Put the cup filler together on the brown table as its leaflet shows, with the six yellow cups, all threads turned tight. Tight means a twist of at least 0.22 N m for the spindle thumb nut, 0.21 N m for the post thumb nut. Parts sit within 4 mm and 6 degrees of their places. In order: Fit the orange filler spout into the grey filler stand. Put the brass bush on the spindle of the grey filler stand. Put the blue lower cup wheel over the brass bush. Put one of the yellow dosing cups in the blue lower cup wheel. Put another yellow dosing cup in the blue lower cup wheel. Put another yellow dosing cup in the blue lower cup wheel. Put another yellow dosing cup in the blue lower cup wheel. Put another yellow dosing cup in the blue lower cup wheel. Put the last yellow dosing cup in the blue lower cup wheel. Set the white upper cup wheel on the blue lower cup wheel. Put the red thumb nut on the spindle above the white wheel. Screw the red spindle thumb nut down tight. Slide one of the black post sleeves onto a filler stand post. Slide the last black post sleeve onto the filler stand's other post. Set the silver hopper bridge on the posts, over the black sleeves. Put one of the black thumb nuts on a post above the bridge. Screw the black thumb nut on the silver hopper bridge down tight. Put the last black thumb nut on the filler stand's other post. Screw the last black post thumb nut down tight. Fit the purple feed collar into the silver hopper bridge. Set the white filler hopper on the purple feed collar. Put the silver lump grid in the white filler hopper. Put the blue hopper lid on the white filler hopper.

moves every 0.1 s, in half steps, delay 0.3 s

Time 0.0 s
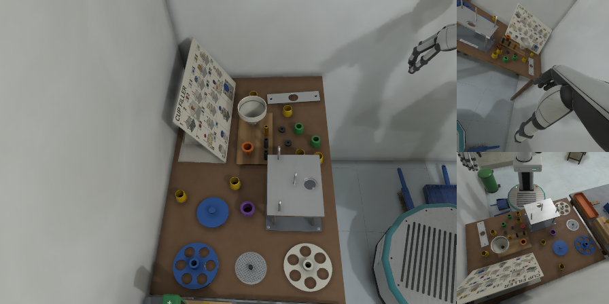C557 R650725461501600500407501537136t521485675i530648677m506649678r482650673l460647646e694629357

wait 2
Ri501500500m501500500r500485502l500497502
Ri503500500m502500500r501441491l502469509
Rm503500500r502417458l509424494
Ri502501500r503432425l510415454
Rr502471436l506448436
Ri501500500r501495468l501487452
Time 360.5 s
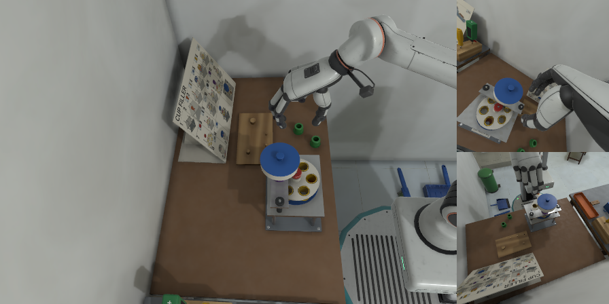C557 R529699403497600495400498508069t521521677i534612678m509612678r486557594l470555584e644649345

hold
hold
hold
hold
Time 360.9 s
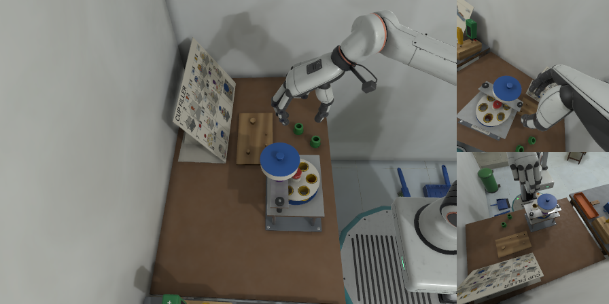C557 R530698404498600495400498508069t521521677i534612678m509612678r486557594l470555584e643649345

hold
hold
hold
hold
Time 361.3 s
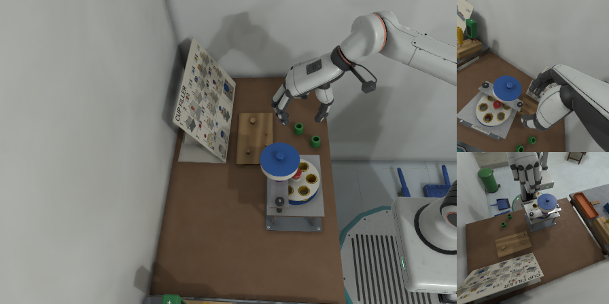C557 R530699404498600495400499508069t521521677i534612678m509612678r486557594l470555584e643649345

hold
hold
hold
hold
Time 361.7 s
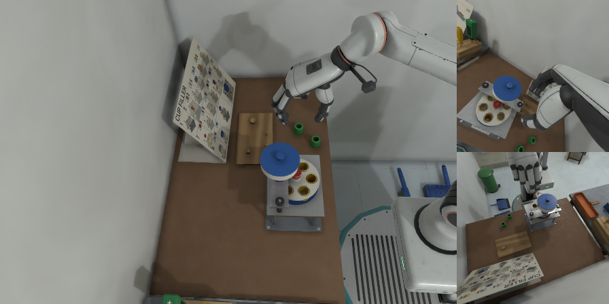C557 R530699404498600495400499508069t521521677i534612678m509612678r486557594l470555584e643649345

done
